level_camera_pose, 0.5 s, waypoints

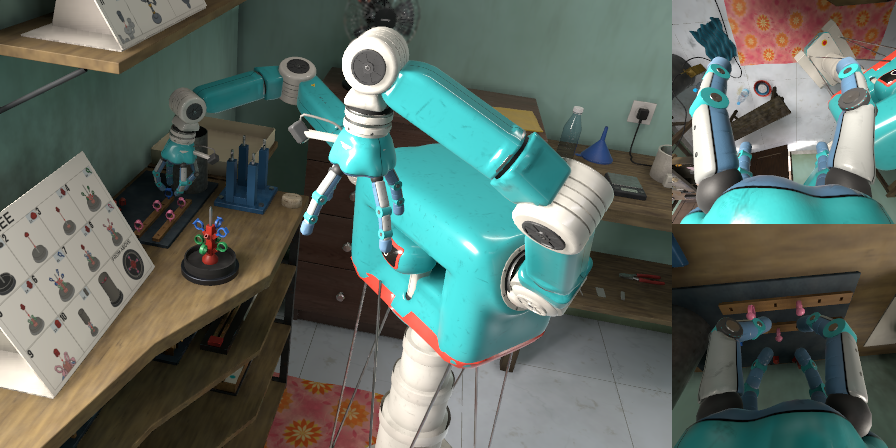R -326 755 1442, -16 99 -3, -85 -15 -51, 42, tips 0 -27 123, 27 0 123, 0 28 123, -28 0 123. L 70 419 759, 0 100 0, -52 0 86, 126, tips 0 73 123, 73 0 123, 0 -73 123, -73 0 123. Base. Camera 1679, 5 49 87, 99 -10 0
R419689610484599497415485449042t500500500i500500500m500500500r500500500 L517605440500600500448500586126t500500500i500500500m500500500r500500500 B500500500

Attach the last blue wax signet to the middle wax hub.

R411698632460591507424471442042
